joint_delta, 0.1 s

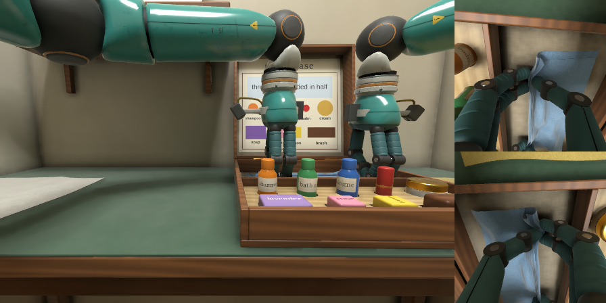R joints 111 80 -74 106 -85 85 52, 529 -263 29, 6 -1 -100, -100 0 -6, 0, tips 0 7 140, 12 19 145, -12 19 145. L joints 121 25 -72 78 -92 93 79, 515 -89 31, 4 0 -100, 100 0 4, 0, tips 0 10 143, 12 -7 146, -12 -7 145. Torso joints 333. Base. Head 0 7. Camera 181 0 116, 99 0 -12, 0 -100 0

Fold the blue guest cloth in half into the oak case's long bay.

R501501501502501501501511t500475505i500500501m500500501 L501499500492500500494515t500510502i500488501m500488501 E500500
